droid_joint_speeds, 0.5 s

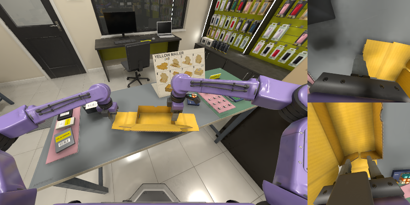R joints 121 34 63 103 -39 -92 0, 477 -110 76, 0 0 -100, 100 -4 0, 50. L joints 101 57 77 107 -54 -103 -99, 489 248 20, 0 1 -100, 0 -100 -1, 0. Torso joints 674. Base. Head 0 46. Camera 127 3 532, 70 0 -72, 0 -100 0

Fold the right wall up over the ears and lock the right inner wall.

[0.00, -0.01, 0.00, 0.00, 0.00, 0.00, 0.00, 0.46, -0.04, 0.05, -0.03, 0.00, -0.07, 0.06, -0.08, 1.00, 0.000, 0.000, 0.000, -0.002, 0.00, 0.00]
